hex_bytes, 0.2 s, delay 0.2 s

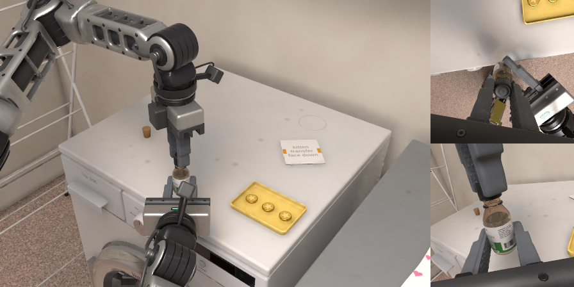R -64 588 684, 1 9 100, 100 0 -1, 30. L -65 518 680, 0 100 1, 48 1 -88, 22. Camera 667, 0 59 81, 100 0 0

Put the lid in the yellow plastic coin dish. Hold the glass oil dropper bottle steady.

800800800800800800D008007FF7F18037F62F4E2A
